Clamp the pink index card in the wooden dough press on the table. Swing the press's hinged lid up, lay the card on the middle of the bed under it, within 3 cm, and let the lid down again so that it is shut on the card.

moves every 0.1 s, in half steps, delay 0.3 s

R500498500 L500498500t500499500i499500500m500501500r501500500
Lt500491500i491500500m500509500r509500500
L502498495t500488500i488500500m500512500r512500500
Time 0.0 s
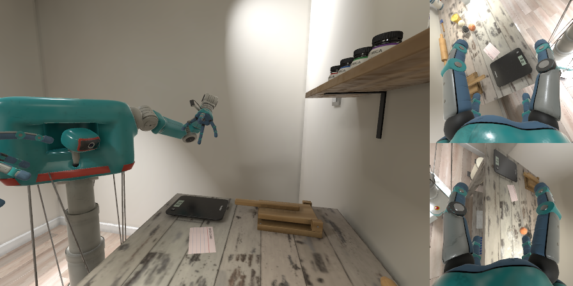C508 R400526351561559554569495428126t500427623i572500623m500572623r428500623e311537339 L483516464480568429402481510126t500573623i573500623m500427623r427500623e460525548

Lt500489500i489500500m500511500r511500500
Lt500492500i489500500m500511500r511500500
Lt500494500i489500500m500511500r511500500
Lt500495500i489500500m500511500r511500500
Lt500495500i489500500m500511500r511500500
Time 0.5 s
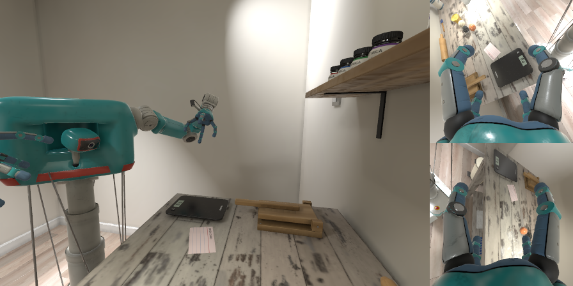C508 R400526351560559554569495428126t500427623i572500623m500572623r428500623e311537339 L484516463480568429402481510109t500561623i561500623m500439623r439500623e460524548

Lt500494500i489500500m500511500r511500500
Lt500492500i489500500m500511500r511500500
L498496501t500491500i488500500m500512500r512500500
Lt500491500i495500500m500505500r505500500
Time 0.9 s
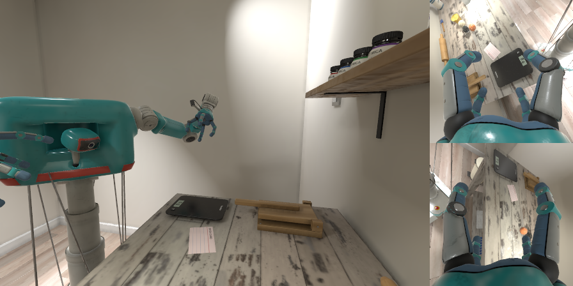C508 R400526351560559554569495428126t500427623i572500623m500572623r428500623e311537339 L484516463480568429402481510089t500554624i549500623m500451623r451500623e460524548

Lt500491500i495500500m500505500r505500500
L501496502t500498499i497500499m500503499r503500499
Lt500493498i485500496m500515496r515500496
Lt500495500i499500500m500501500r501500500
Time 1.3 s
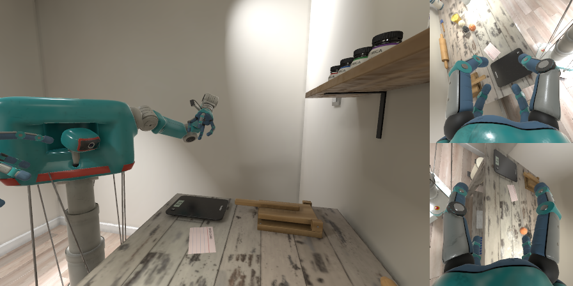C508 R400526351560559554569495428126t500427623i572500623m500572623r428500623e311537339 L484516463480568429402481510067t500544624i537500624m500463624r463500624e461524548

R499494503 L498496501
R499484503e495484498 L498486501t500498500e510514481
R498468501e492466496 L500470500t500499500e518516468
R500456500e495454498 L500458500t500499500i501500500m500499500r499500500e521502464
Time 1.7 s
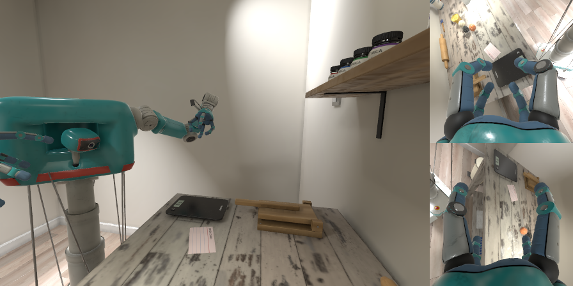C508 R400526351560559554569495428126t500427623i572500623m500572623r428500623e311537339 L484515463480568429402481510051t500536622i528500622m500472622r472500622e461524548

R500448500e498448494 L500448500e522488466
R498448501e497450497 L498448501e517480472
R498452501e497454499 L498452501e511476479
R498454501e497454499 L500456500e508476482
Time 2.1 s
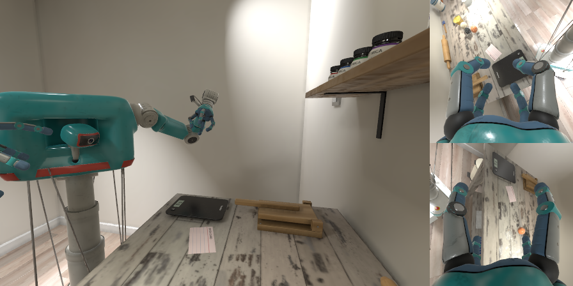C508 R400520352560559554569495428126t500427623i572500623m500572623r428500623e310530338 L484510463480568429402481510054t500534623i534500623m500466623r466500623e464525543

R500456500e497456499 L500458500e508476482
R501458502e497458499 L500458500e508476482
R501462502e496460500 L499460503e506478481
R498462501e496460500 L499462503e505480479
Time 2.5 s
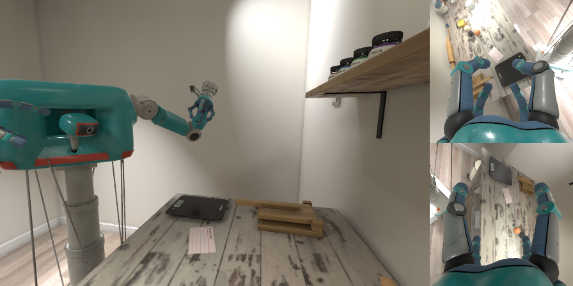C508 R400509351560559554569495428126t500427623i572500623m500572623r428500623e310519338 L484499463480568429402481510054t500534623i534500623m500466623r466500623e467520537

R498470501e494464502 L498470501e502486478
R498484501e494480500 L500484500e503498480
Le503506486
hold
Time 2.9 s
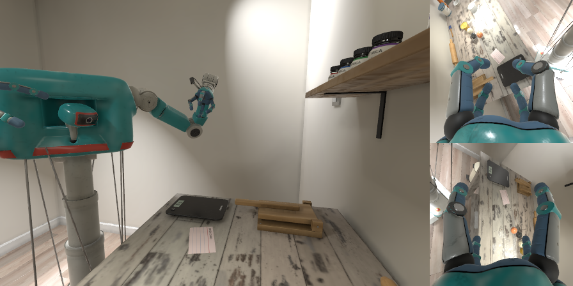C508 R400501351560559554569495428126t500427623i572500623m500572623r428500623e309510337 L484490463480568429402482510054t500534623i534500623m500466623r466500623e469515533

R501496502
hold
hold
L497498499
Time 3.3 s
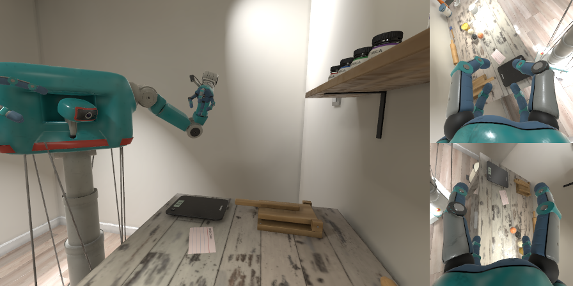C508 R400499351560559554569495428126t500427623i572500623m500572623r428500623e308507338 L484489463480568429402482510054t500534623i534500623m500466623r466500623e469515530

L498496494498502501500
L497494491494504500500e499500503
L494494483491506499500e498500505
L492492478489508498500e499500503
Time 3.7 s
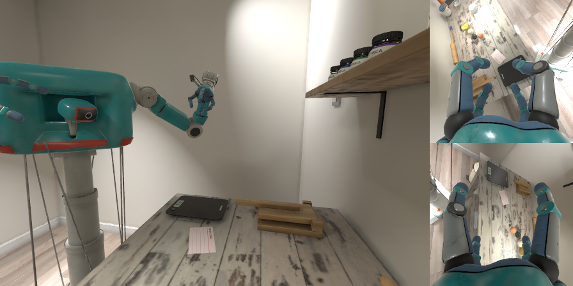C508 R400499351560559554569495428126t500427623i572500623m500572623r428500623e309507338 L484489463480568429402482510054t500534623i534500623m500466623r466500623e470515530

L491490469486508497500e498500501
L489488464482510496500e498500501
L487488460480512497500e498502501
L484484457478512498500e498500501
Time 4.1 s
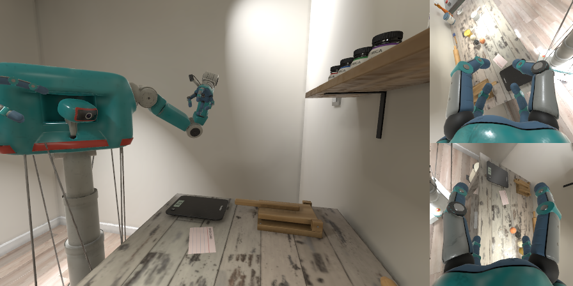C508 R400499352560559554569495428126t500427623i572500623m500572623r428500623e309507338 L483488459477563426403483516054t500534623i534500623m500466623r466500623e470515530

L482482451473512497500e498500501
L481482449471512496500e497502503
L481480449467510497500e495502504
L480476448466508500500e495502504
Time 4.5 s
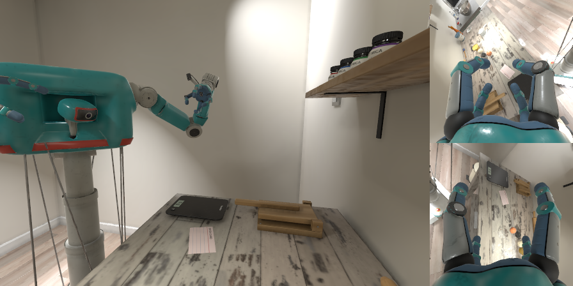C508 R400499351560559554569495428126t500427623i572500623m500572623r428500623e309507338 L480485450472553420404488526054t500534623i534500623m500466623r466500623e469515530

L480476448464506501500e495502504
L481476449463504499500e497502503
L484476451462500501500e496502501
L489476453461496504500e495502504
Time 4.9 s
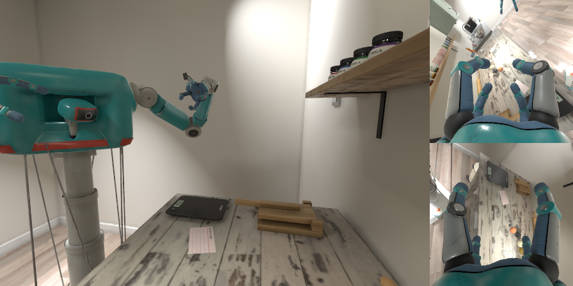C508 R400499351560559554569495428126t500427623i572500623m500572623r428500623e309507338 L475480436465530411407498536054t500534623i534500623m500466623r466500623e469514531

L495476457461492504500e495500504
L499480462463486505500e493502505
L506484466466480506500e493502505
L512490470469476507500e494502507
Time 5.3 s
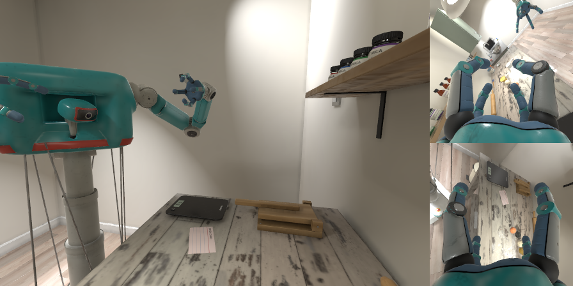C508 R400499351560559554569495428126t500427623i572500623m500572623r428500623e309507338 L472476426465507406406505535054t500534623i534500623m500466623r466500623e468515532

L519498476471472509500e494500507
L527506481476466511500e491502505
L533514486481464518500e493502505
L540520487485464529500e499502498
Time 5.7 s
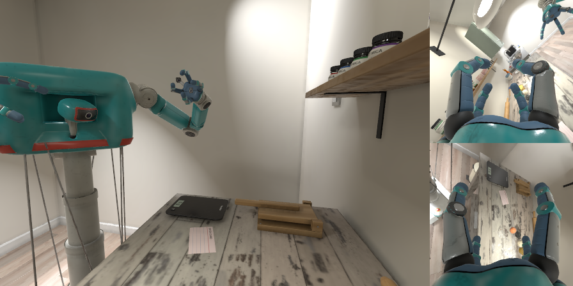C508 R400499351560559554569495428126t500427623i572500623m500572623r428500623e309507338 L474473418479481404402509520054t500534623i534500623m500466623r466500623e467514533

L551528487490468547500e505504492
L559532486488474566500e513504482
L568548481489478585500e521504475
L567564479489482596500e526504467
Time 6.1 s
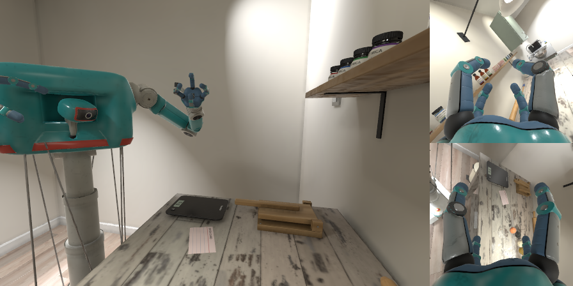C508 R400499351560559554569495428126t500427623i572500623m500572623r428500623e309507338 L482477414508467406400496493054t500534623i534500623m500466623r466500623e466515533

L561578479488482600500e528502466
L553590482490478598500e529500464
L541600489494474592500e527498464
L529606498498470586500e526496467
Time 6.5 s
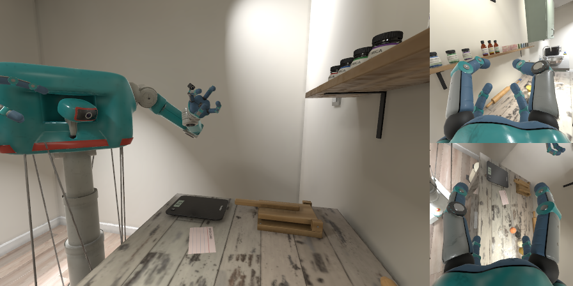C508 R400499351560559554569495428126t500427623i572500623m500572623r428500623e309507338 L497488410543476413423440479054t500534623i534500623m500466623r466500623e470516528

L517604506502468578500e524494467
L507600512504466569500e520496469
L499594520508464561500e520494469
L495586526511464553500e520492473
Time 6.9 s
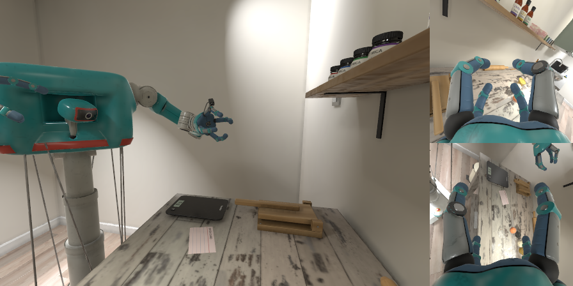C508 R400499351560559554569495428126t500427623i572500623m500572623r428500623e309507338 L507511409565510425485405474054t500534623i534500623m500466623r466500623e476516520

L490576531513466546500e517492477
L487566535512468538500e513494478
L485556535514470531500e514494480
L485544533514472525500e512494481
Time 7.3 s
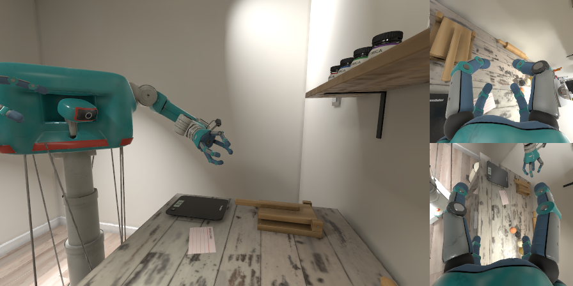C508 R400499351560559554569495428126t500427623i572500623m500572623r428500623e309507338 L508533413571545446536411473054t500534623i534500623m500466623r466500623e480515514

L486534531511474519500e509494484
L489526528512478515500e510494486
L490518525511484511500e507496489
L492514520507488508500e504498494
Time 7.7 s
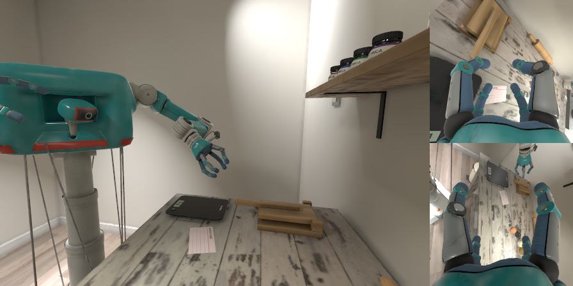C508 R400499351560559554569495428126t500427623i572500623m500572623r428500623e309507338 L505546422568566468562425478054t500534623i534500623m500466623r466500623e483514509

L494506513504492505500e502500495
L496502508503496503500e501500497
hold
hold
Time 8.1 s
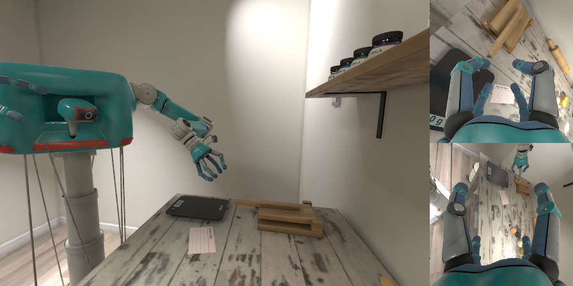C508 R400499351560559554569495428126t500427623i572500623m500572623r428500623e309507338 L503551428566573482571432482054t500534623i534500623m500466623r466500623e485512507

hold
L513518500
L527540498
L538558499
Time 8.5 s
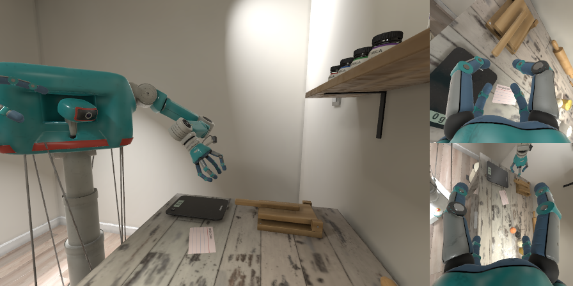C508 R400499351560559554569495428126t500427623i572500623m500572623r428500623e309507338 L503552428565574484572433482054t500534623i534500623m500466623r466500623e485512507

L547568500500498500500
L549572499
L546566498
L542548497
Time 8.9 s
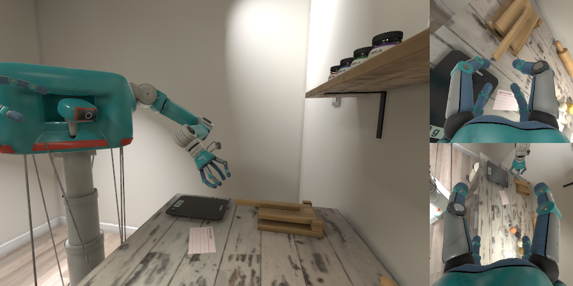C508 R400499351560559554569495428126t500427623i572500623m500572623r428500623e309507338 L509562428565575485572433482054t500534623i534500623m500466623r466500623e483515507

L537532495t500496500i496500500m500504500r504500500
L534524494t500495500i495500500m500505500r505500500
L531518493t500495500i495500500m500505500r505500500
L519508495t500495500i495500500m500505500r505500500
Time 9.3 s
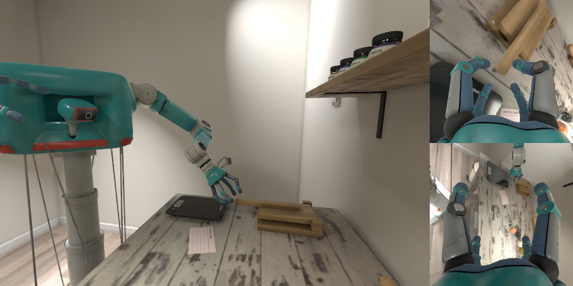C508 R400499351560559554569495428126t500427623i572500623m500572623r428500623e309507338 L519574428565575485572433483054t500534623i534500623m500466623r466500623e482517506

Lt500495500i495500500m500505500r505500500
Lt500501500i495500500m500505500r505500500
Li495500500m500505500r505500500
L499500503i495500500m500505500r505500500
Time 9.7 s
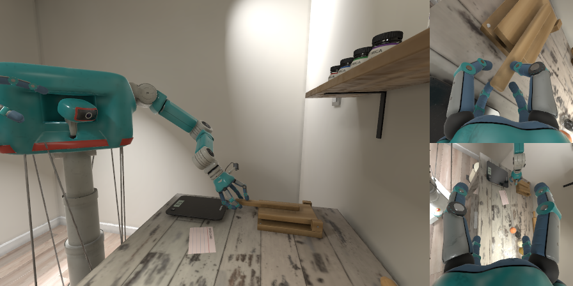C508 R400499351560559554569495428126t500427623i572500623m500572623r428500623e309507338 L525578426565574485572433483043t500528623i529500623m500471623r471500623e482518503

Li495500500m500505500r505500500
L501496502i495500500m500505500r505500500
L501492502i495500500m500505500r505500500
L500488500i494500500m500506500r506500500
